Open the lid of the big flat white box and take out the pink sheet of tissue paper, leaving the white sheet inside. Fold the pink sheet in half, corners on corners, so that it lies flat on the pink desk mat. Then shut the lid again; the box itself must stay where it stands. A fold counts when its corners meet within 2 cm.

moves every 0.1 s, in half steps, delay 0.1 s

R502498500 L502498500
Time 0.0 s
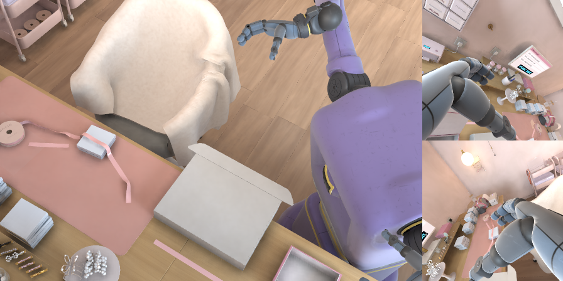C556 R546709464440536428427515567083t517489604i526592607m507592607e610724543 L593704320419523554547472584083t517511604i526408607m507408607e660743271

hold
R502500498498498498500
R504506496496496496500
R505510494495494493500
R505516488493492489500
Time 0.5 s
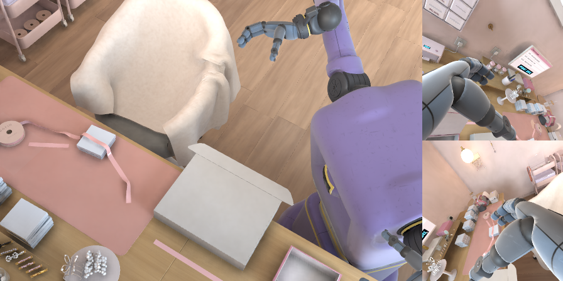C556 R546710463444536426426519565083t517489604i526592607m507592607e609725543 L593704320419523554547472584083t517511604i526408607m507408607e660743271

R506520485492490485500
R506524483490488483500
R508528479486486480500
R513530475484482476500
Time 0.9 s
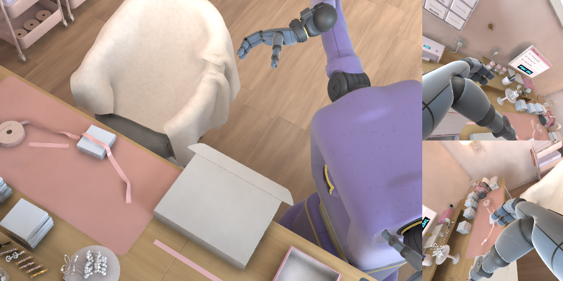C556 R548716458455536418424533556083t517489604i526592607m507592607e608727544 L593704320419523553547472584083t517511604i526408607m507408607e660743271

R517530474481480472500
R521528472477480471500
R523528470475480469500
R525526468474480465500
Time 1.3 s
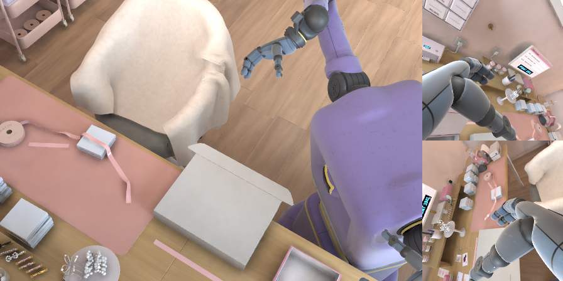C556 R552723451476528407427558537083t517489604i526592607m507592607e605732545 L593704320419523553547472584083t517511604i526408607m507408607e660743271

R530520467468480462500e494518503
R531514469464480460500
R531506471462480458500
R529500473460482456500
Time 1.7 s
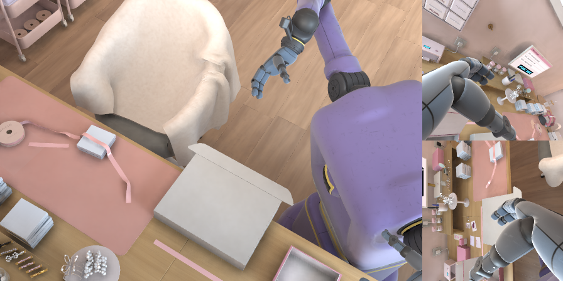C556 R559726444496506400445583508083t517489604i526592607m507592607e603737545 L593704320419523553547472584083t517511604i526408607m507408607e660743271

R527492477457484453500
R522484482453486451500
R515478490451488449500
R507472495449490446500
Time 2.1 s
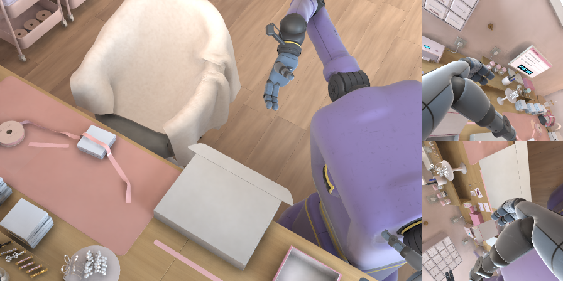C556 R563722439502471404480594471083t517489604i526592607m507592607e601745546 L593704320419523553547472584083t517511604i526408607m507408607e660743271

R498470502450494442500
R485470508450496440500
R474474515450500438500
R461480522451504434500
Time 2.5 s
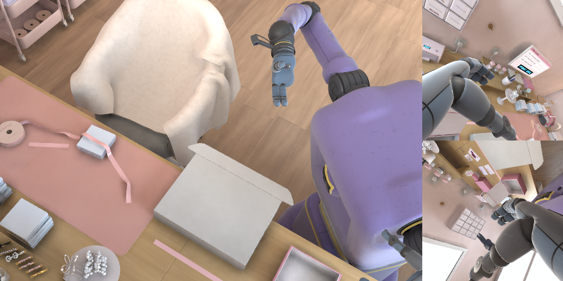C556 R559715441484439422520575437083t517489604i526592607m507592607e600753547 L593704320419523553547472584083t517511604i526408607m507408607e660743271

R453488527451504431500
R444500532455506431500
R436514536457508429500
R432530537460510425500e508538499
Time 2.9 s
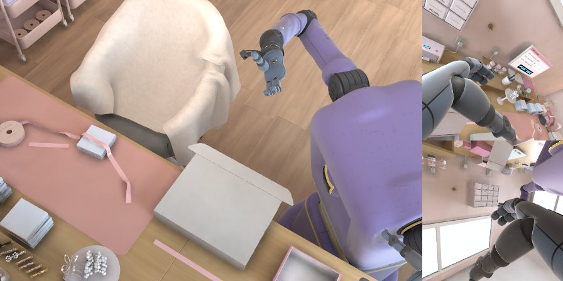C556 R544716449445435448545529416083t517489604i526592607m507592607e601763546 L593704320419523553547472584083t517511604i526408607m507408607e660743271

R434546535464510424500e508534497
R438562534468508424500e510538497
R443576530470508422500e511540495
R451586525472506423500
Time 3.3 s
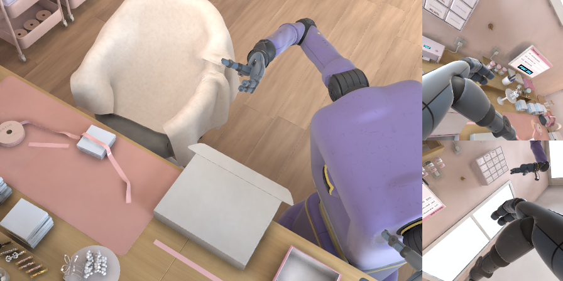C556 R529730456412466466542480412083t517489604i526592607m507592607e603771546 L593703320419523553547472584083t517511604i526408607m507408607e660743271

R462598518474504421500
R474604513478502423500e515536494
R489606509479500427500e517538492
R499606508479498431500e521546488
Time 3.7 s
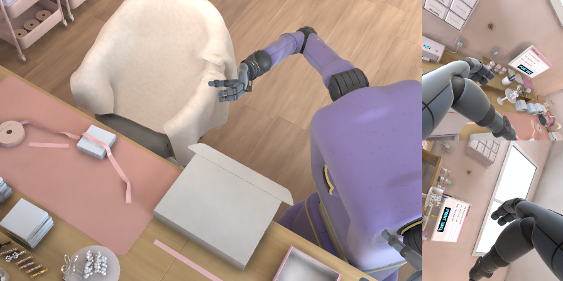C556 R522755459406515469518445418083t517489604i526592607m507592607e607780544 L593704320419523554547472584083t517511604i526408607m507408607e660743271

R505602509480500442500e526558483
R509594507479500454500e533568477
R516584504480498462500e535568472
R522576498479496466500e535562470
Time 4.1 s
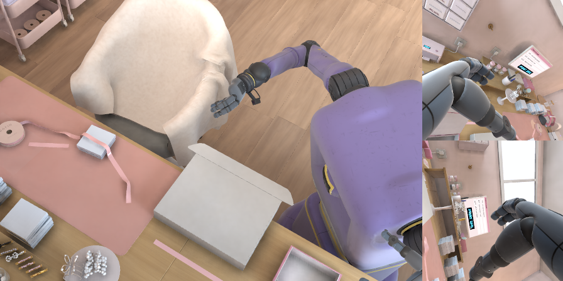C556 R524777460418543463495430429083t517489604i526592607m507592607e614794540 L593704320419523553547472584083t517511604i526408607m507408607e660743271

R527568493479494468500e536556468
R528560487479492472500e534552467
R530550485480492476500e532546467
R530544483480492478500e532540467
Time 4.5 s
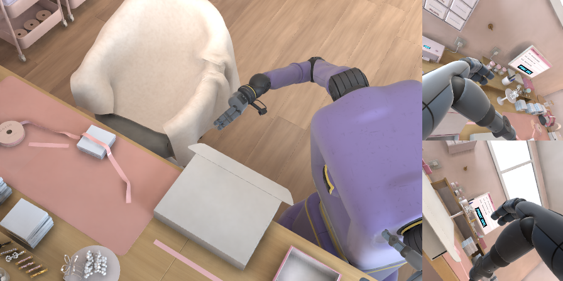C556 R530791457430553451482422440083t517489604i526592607m507592607e623805532 L593704320419523553547472584083t517511604i526408607m507408607e659743271

R530536483480492480500e530536467
R530528483482492484500
R528524483483492486500 L502498502
R524518484483494488500
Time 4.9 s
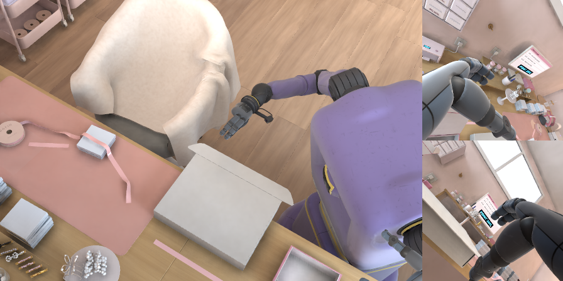C556 R537799452441553440475417450083t517489604i526592607m507592607e629812525 L593704320419523553547472584083t517511604i526408607m507408607e659743271

R522514486485494490500
R519510488487494493500e516514482
R517506492489496493500
R513504493490498495500
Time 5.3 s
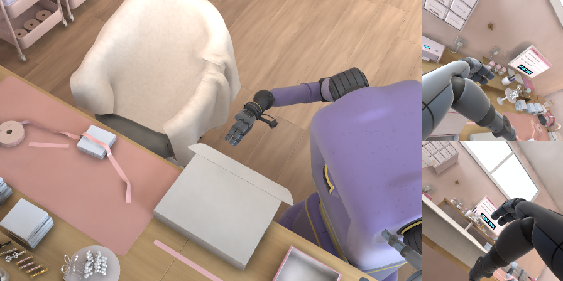C556 R541801449447550432472414458083t517489604i526592607m507592607e634816521 L593703320419523554547472584083t517511604i526408607m507408607e660743271

R511502495494498497500
R506500497496498500500
hold
hold
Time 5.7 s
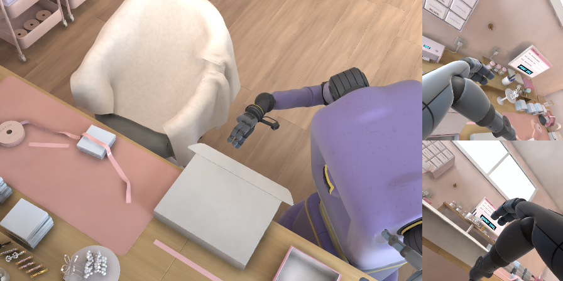C556 R542802448448548430471412461083t517489604i526592607m507592607e635817518 L593704320419523553547472584083t517511604i526408607m507408607e660743271

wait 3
R504496502
hold
R502496502
hold
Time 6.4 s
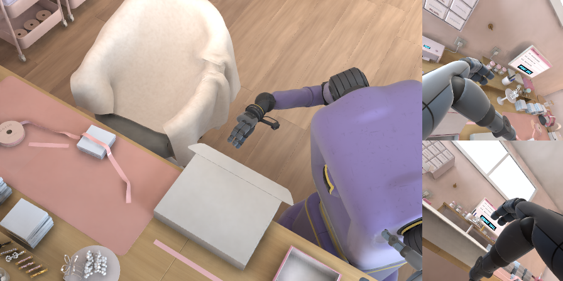C556 R542802448448548430471412461083t517489604i526592607m507592607e635817518 L593704320419523553547472584083t517511604i526408607m507408607e660743271

hold
R499500492t500506501i500493500m500493500
R494502479t500511501i500488500m500488500
R489504469t500512501i500488500m500488500
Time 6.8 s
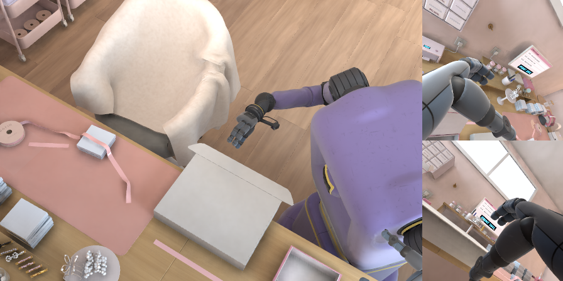C556 R542802447448548430471413461081t517492605i526588607m507588607e634818518 L593704320419523553547472584083t517511604i526408607m507408607e660743271

R484506458t500511500i500488500m500488500e459502504
R483508454t500507501i500496500m500498500e454502501
R483508454t500504500i500496500m500496500e454504495
R484504456t500509500i500495500m500497500e454504493
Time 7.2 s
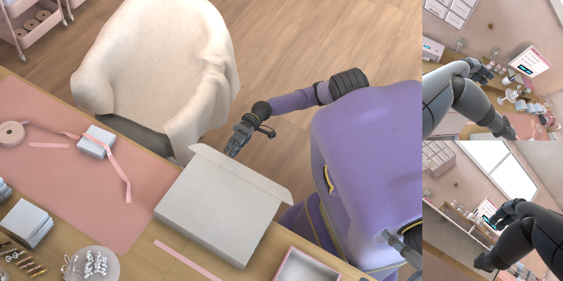C556 R538804438448549430471413461057t517505606i526577607m507577607e625818518 L593704320419523553547472584083t517511604i526408607m507408607e660743271

R486500460500500498500t501517499i500488499m500493500e454500497
R491484473t500502500i500497500m500498500e457490510
R497460488t500494500i500502500m500502500
R501438494502502498500t499490500i500504500m500504500
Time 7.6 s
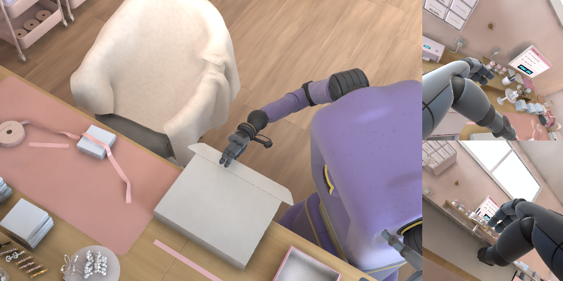C556 R535803430448549430470413461042t517514606i526571607m507571607e616817519 L593704320419523553547472584083t517511604i526408607m507408607e659743271

R497420494504504496500t500492500
R491408489508506497500
R488400483511506495500
R482400476509506495500t500499499
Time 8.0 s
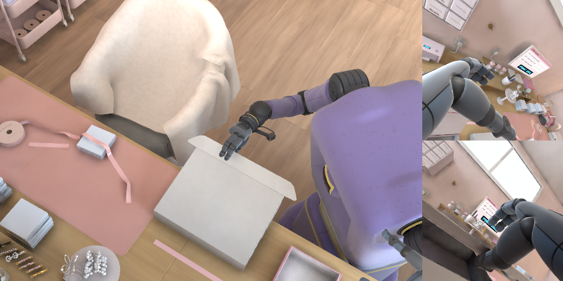C556 R534785428448554434468416457055t517503606i526574607m507574607e606824504 L593704320419523553547472584083t517511604i526408607m507408607e660743271

R479400468509506495500t500501499
R476404459511506495500e373464424
R473408451510506497500t500502500
R470416445510504497500t500503500
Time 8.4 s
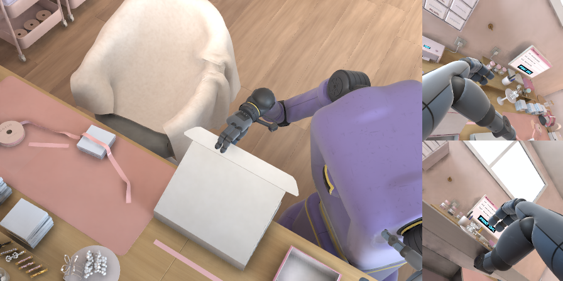C556 R528764420447560441462420453056t517503605i526574607m507574607e580816489 L593704320419523553547472584083t517511604i526408607m507408607e660743271

R464420440510504497500
R461426434508504497500
R459432427508504497500t499503501
R456440421510504497500e439414447
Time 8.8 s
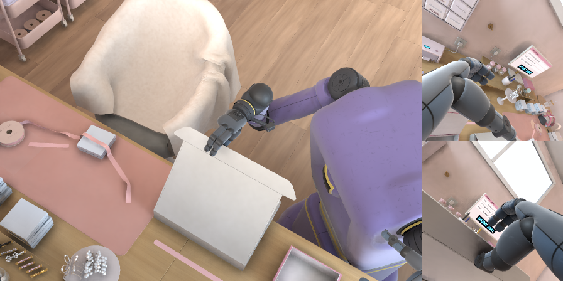C556 R520748406447566447459425448054t517505605i526574607m507574607e561799473 L593704320419523553547472584083t517511604i526408607m507408607e660743271

R454450417512504499500e447406466
R452458417510504499500e456404477
R453466415510502499500e464402478
R449478410510502499500e472402475
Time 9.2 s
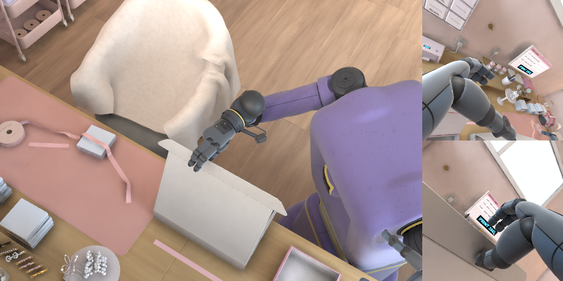C556 R509738387446572455455431443052t516506606i526574607m507574607e550777467 L593704320419523553547472584083t517511604i526408607m507408607e660743271

R447486410510504499500e484414456
R447496412510504499500t501501500e499434434
R449506412510502499500
R454512417508500499500
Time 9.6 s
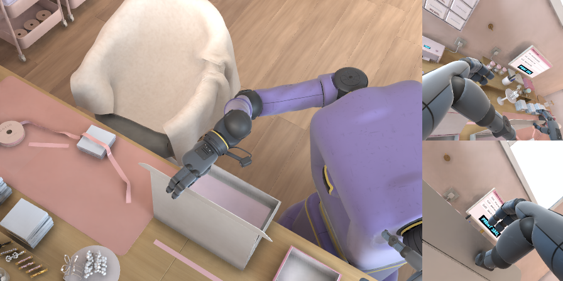C556 R496736368446576464453437438052t516507606i526574607m507574607e549761453 L593704320419523553547472584083t517511604i526408607m507408607e659743271

R460518423508500499500t500500499e521448430
R473508451506502499500t500499500e517448456
R491490487502504498500t500499500e507464487
R515486526494510497500e489492525
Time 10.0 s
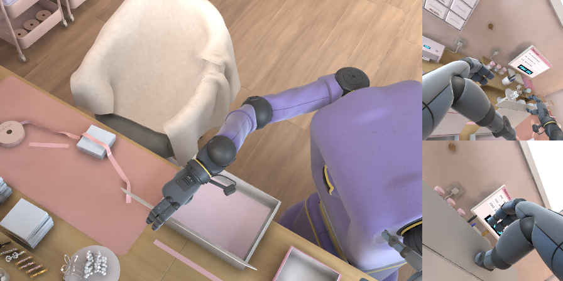C556 R489738355447579470451442435052t517506606i526574607m507574607e552751444 L593704320419523553547472584083t517511604i526408607m507408607e659743271

R534488556488516495500
R544494575487518491500
R551498586483522490500
R550500582483522490500
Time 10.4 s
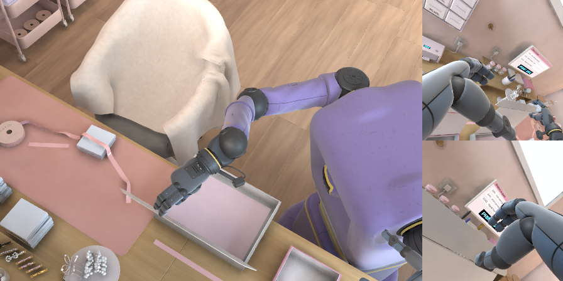C556 R496737367447579470441440447053t517506606i526574607m507574607e548757457 L593704320419523554547472584083t517511604i526408607m507408607e659743271

R539502564487518491500
R528500543491512493500
R512500521
R503498506
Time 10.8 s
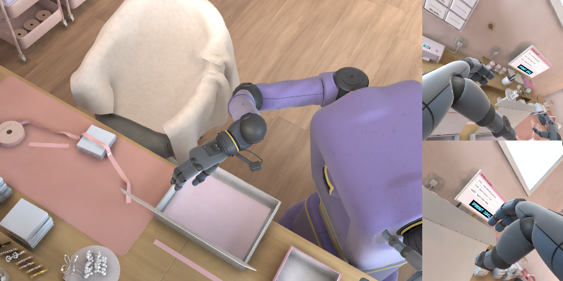C556 R504737378447579468432438460053t517506606i526574607m507574607e547761463 L593704320419523554547472584083t517511604i526408607m507408607e660743271

hold
hold
R507504507500504498500
R511512511501510494500
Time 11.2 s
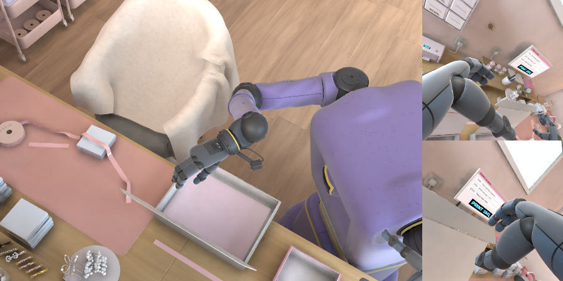C556 R504738379447579469431439461053t517506606i526574607m507574607e547762463 L593704320419523554547472584083t517511604i526408607m507408607e659743271

R518526516503516490500e500504498
R526538521503524486500e500506496
R530544525504528484500
R532548525504528482500e503504494
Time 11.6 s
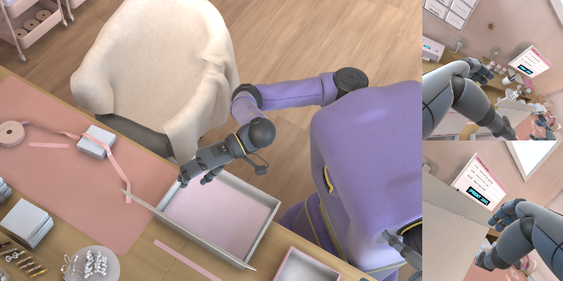C556 R509746383451585480420447472053t517506606i526574607m507574607e548763463 L593704320419523553547472584083t517511604i526408607m507408607e659743271

R534548526506530483500e500488502
R533548528506530483500e498478504
R531550527504530480500e498478504
R531550527504530480500e498478502
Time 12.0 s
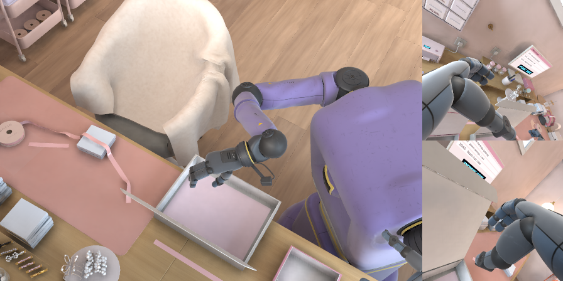C556 R516758389460591493409459490053t517506606i526574607m507574607e547760463 L593704320419523554547472584083t517511604i526408607m507408607e660743271

R532552525504530482500e498480498
R528554523504530482500e500474500
R524558519500528480500e500464502
R522562516498528480500e500468500
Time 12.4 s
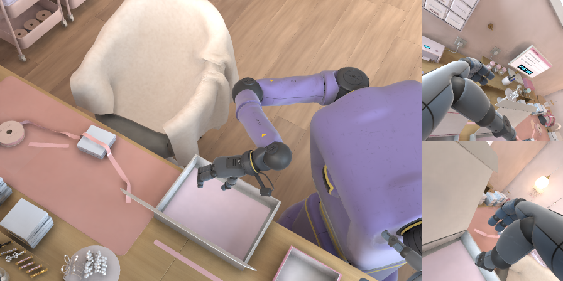C556 R522771394472596502405472511053t517506606i526574607m507574607e547753464 L593704320419523554547472584083t517511604i526408607m507408607e660743271

R521570512496530479500e501484494
R519568510494530479500e501498490
R519570510494528479500e501506490
R519570510496528481500e501508490
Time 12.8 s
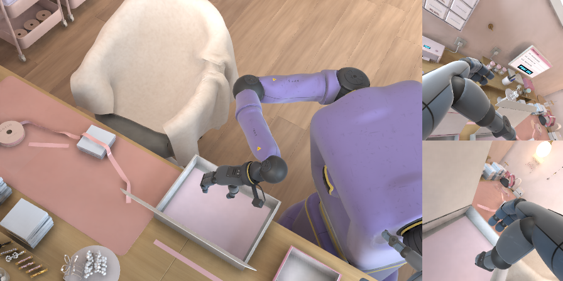C556 R526787396488599503406487533053t517506606i526574607m507574607e547752462 L593704320419523553547472584083t517511604i526408607m507408607e659743271

R515566510496526483500e501504490
R511564507495522485500e501502494
R508558505495516489500e501502494
R506550505497510494500e503502494
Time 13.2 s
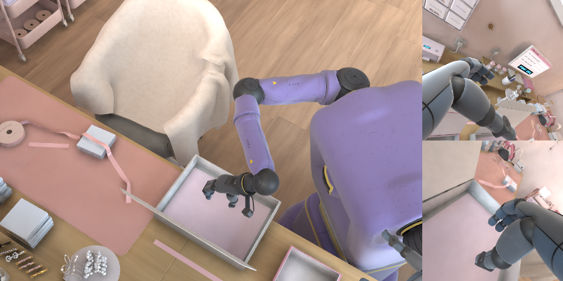C556 R529801397498600501413498549053t517506606i526574607m507574607e547752461 L593704320419523553547472584083t517511604i526408607m507408607e659743271

R504534502498506496500e503500494
R502520502e501498494
hold
R500500502
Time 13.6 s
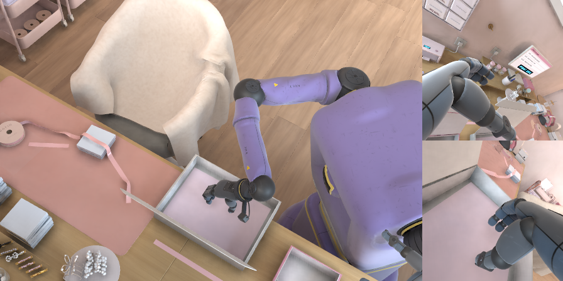C556 R529807397500600500414500551053t517506606i526574607m507574607e548752460 L593704320419523553547472584083t517511604i526408607m507408607e659743271

hold
hold
Rt508499500
Rt512499500
hold
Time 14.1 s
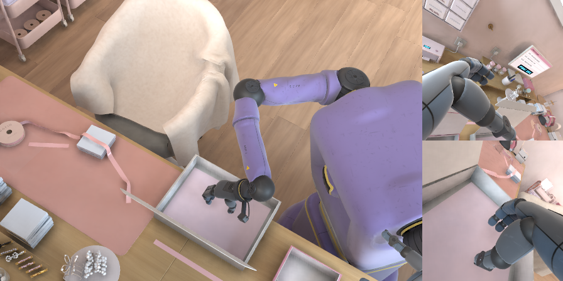C556 R529807397500600500414500551053t523505606i526574607m507574607e548752460 L593704320419523554547472584083t517511604i526408607m507408607e659743271

hold
hold
hold
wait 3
R501508506498500498500
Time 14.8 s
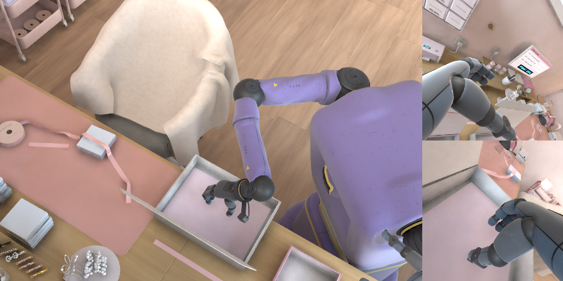C556 R529807397500600500414500551054t528505606i526574607m507574607e548752460 L593704320419523554547472584083t517511604i526408607m507408607e659743271

R501518508
R499524508
R502526504
R502520502
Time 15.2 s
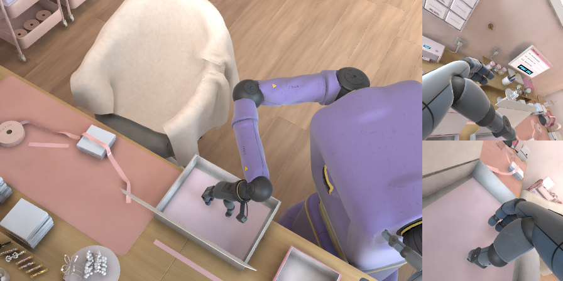C556 R529812398501600500414501551054t528505606i526574607m507574607e547755461 L593704320419523553547472584083t517511604i526408607m507408607e659743271

R502512500
R502506500
R502504502
hold
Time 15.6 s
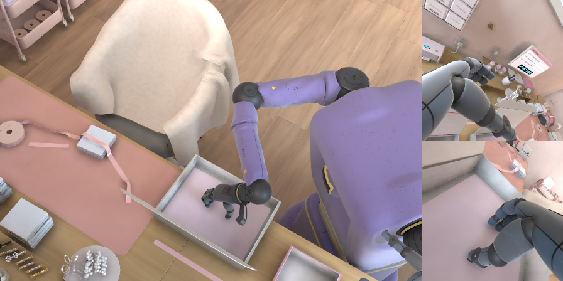C556 R529815398501600500414501551054t528505606i526574607m507574607e547757460 L593704320419523554547472584083t517511604i526408607m507408607e659743271

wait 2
R502498502
R502500502
R502502502
hold
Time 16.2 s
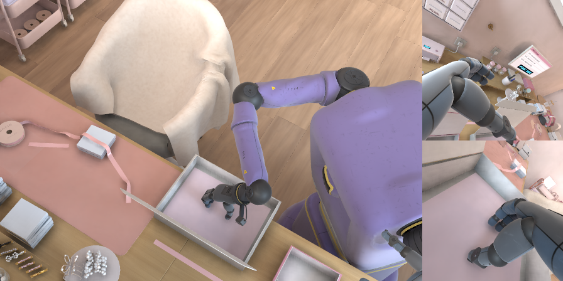C556 R529815398501600500414501551054t528505606i526574607m507574607e547757461 L593704320419523554547472584083t517511604i526408607m507408607e659743271

R502500502
hold
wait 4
R502500502498500498500
hold
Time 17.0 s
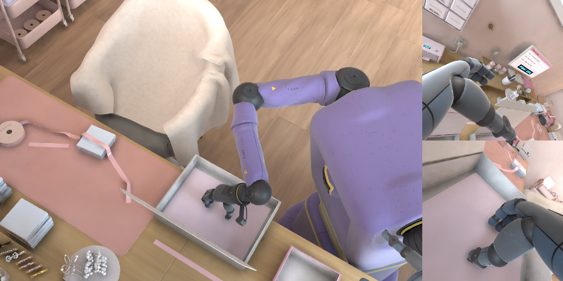C556 R529816398501600500414501551054t528505606i526574606m507574606e547757461 L593704320419523553547472584083t517511604i526408607m507408607e659743271

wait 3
Rt499506500i500493500m500493500
hold
Ri500494500m500494500
R502500500
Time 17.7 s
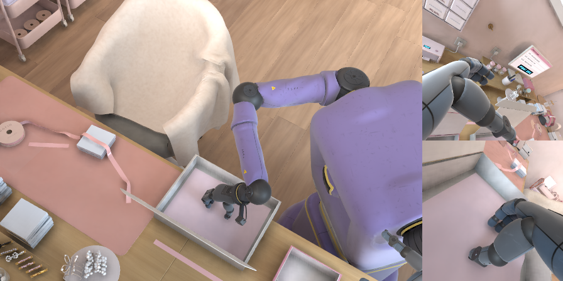C556 R529815398501600499414501551044t528510606i526570606m507570606e547757461 L593704320419523554547472584083t517511604i526408607m507408607e659743271

hold
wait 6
Rt500489500
hold
hold
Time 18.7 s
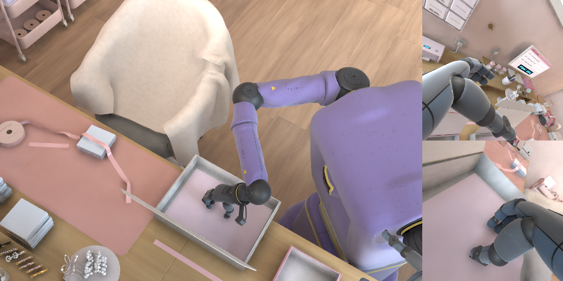C556 R529815398501600499414501551049t527504606i526569606m507569606e547757461 L593704320419523553547472584083t517511604i526408607m507408607e659743271

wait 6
R502500502500500500500
hold
hold
R504502500502500502500
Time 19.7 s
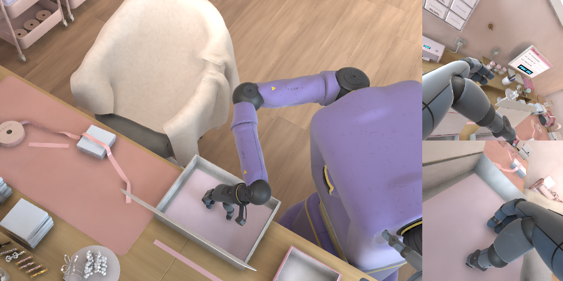C556 R529816398501600500414501551052t527500606i526568606m507568606e547757461 L593704320419523553547472584083t517511604i526408607m507408607e659743271

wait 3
R502500502
hold
R502500502500500500500
R502500502500500502500
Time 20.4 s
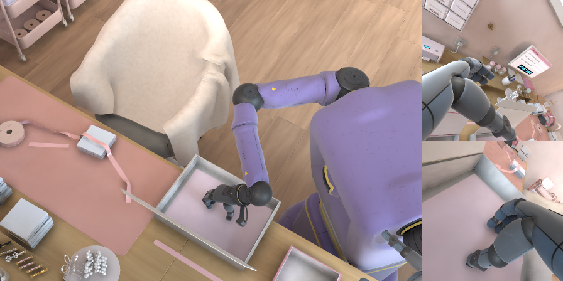C556 R529816398500600501414499551052t527500606i526568606m507568606e548757460 L593704320419523554547472584083t517511604i526408607m507408607e659743271

hold
hold
R502502502502500500500
R502502502502500502500
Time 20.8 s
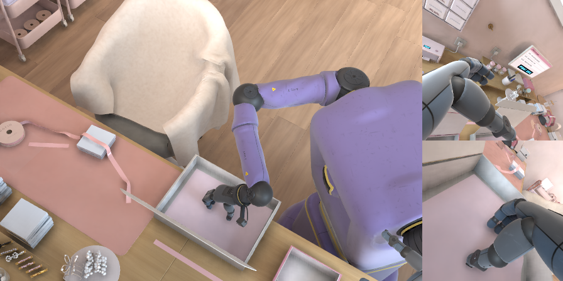C556 R529816398498600501414498551052t527500606i526568606m507568606e548757459 L593704320419523554547472584083t517511604i526408607m507408607e659743271

hold
hold
Ri500490500m500490500
hold
hold
